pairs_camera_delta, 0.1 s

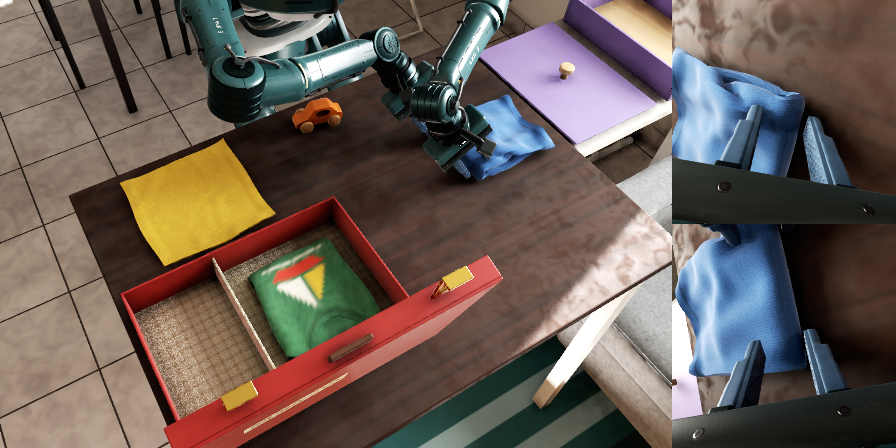R 204 -194 1242, 61 61 50, -75 64 14, 37. L 261 -115 1183, 49 39 78, -75 65 15, 38. Base. Camera 924, 0 -59 -81

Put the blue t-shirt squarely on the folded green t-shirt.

R: position x=+3 y=+2 z=+6 rotation rx=+0.0 ry=+0.0 rz=-0.1 | L: position x=+3 y=+3 z=+6 | base forward=+0 left=+0 turn_left=+0.0
